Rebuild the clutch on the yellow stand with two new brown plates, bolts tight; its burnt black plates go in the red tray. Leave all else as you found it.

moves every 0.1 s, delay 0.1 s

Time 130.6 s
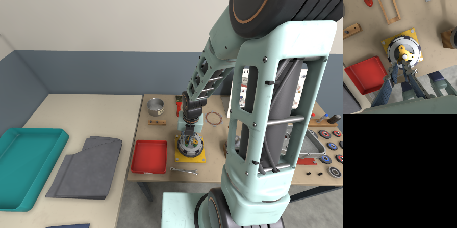C551 R514656341499600500595500470016e525508303

R497500502500556500500
R498500502500558500500
R498500503500558500500
R499500503500558501500
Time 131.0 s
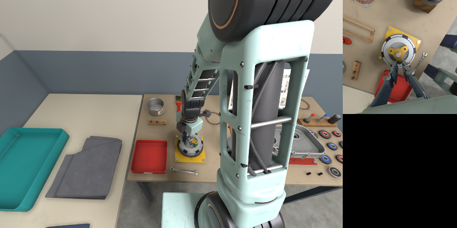C551 R514656342499600500550500413016e520508302

R499500504500559500500
R500500504500559500500e487502499
R500500503500554500500
R502500502500533500500
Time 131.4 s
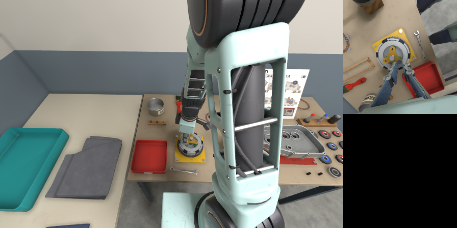C551 R513656344499600500465500406016e514509302

R500500501500511500500
R500500500
hold
R500500500500499500492
R500500500500494500500
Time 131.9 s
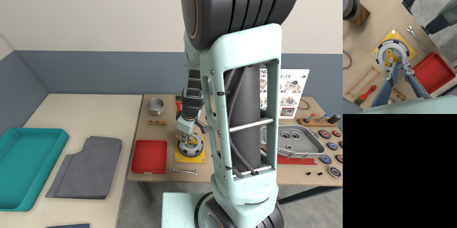C551 R513656344499600500448499415016e512509302

R500500499500486500500
R499500498500470500500
R499500497500455500497
R500500496500447500500
